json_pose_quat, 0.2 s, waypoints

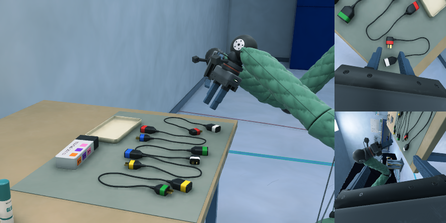R 700 243 154, -20 97 -14, 38 -6 -92, 110. L 640 531 110, 42 24 -87, 63 -77 9, 42. Camera 369 1745 458, 32 -90 -29, -94 -34 2
{"right": {"position": [0.700, 0.243, 0.154], "rotation": [0.652, -0.725, -0.215, -0.056], "gripper": 0.110}, "left": {"position": [0.640, 0.531, 0.110], "rotation": [0.041, -0.907, -0.338, -0.249], "gripper": 0.042}}

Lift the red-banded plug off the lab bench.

{"right": {"position": [0.719, 0.284, 0.144], "rotation": [0.668, -0.716, -0.203, 0.020]}, "left": {"position": [0.654, 0.528, 0.080], "rotation": [0.093, -0.886, -0.388, -0.236]}}
